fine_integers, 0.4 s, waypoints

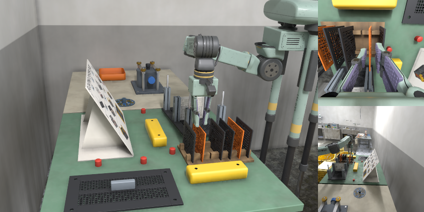R 595 423 148, 0 0 -100, 98 18 0, 20. Base. Camera 773 1360 549, -4 -93 -35, -100 3 2
59501,42282,14805,-20089,-24136,60,1997,0,0,0

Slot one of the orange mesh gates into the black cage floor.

59468,42291,10858,-20077,-24099,-93,2000,4,-2,0
